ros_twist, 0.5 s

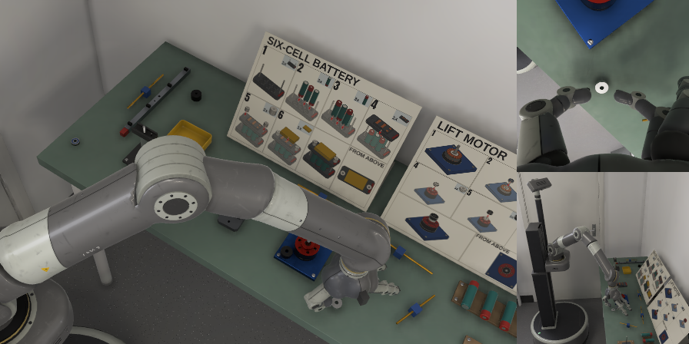R 496 -513 835, 4 -3 -100, 78 -62 5, 36, tips 0 -31 158, 30 123 158, 0 28 160, -30 124 158. Camera -72 -502 1984, 54 22 -81, 50 -86 10

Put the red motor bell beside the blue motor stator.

twist: {linear: {x: 0.083, y: 0.127, z: 0.126}, angular: {x: 0.06, y: 0.02, z: -1.48}}
gripper: {position: 0.036}
thumb: {thumb_x: 0.000, thumb_y: 0.000, thumb_z: 0.000}
index: {index_x: 0.000, index_y: 0.000, index_z: 0.000}
middle: {middle_x: 0.000, middle_y: 0.000, middle_z: 0.000}
ring: {ring_x: 0.000, ring_y: 0.000, ring_z: 0.000}
